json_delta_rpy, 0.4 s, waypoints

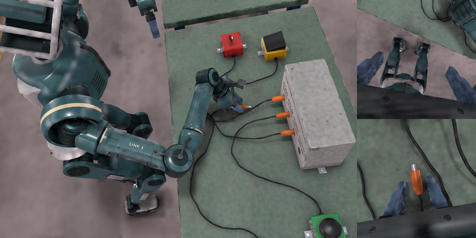R 571 -158 853, 48 -13 -87, -24 -97 2, 34. L 353 -4 1227, 0 0 -100, 0 -100 0, 110. Base. Camera 345 -785 1945, 0 51 -86, 95 -26 -16

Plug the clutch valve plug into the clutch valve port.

{"right": {"position": {"x": 10.4, "y": -2.5, "z": -18.5}, "rotation": {"roll": 0.2, "pitch": 0.1, "yaw": -0.4}}, "left": {"position": {"x": -0.1, "y": 0.0, "z": 0.0}}, "base": {"forward": 0.3, "left": 0.0, "turn_left": 0.0}}
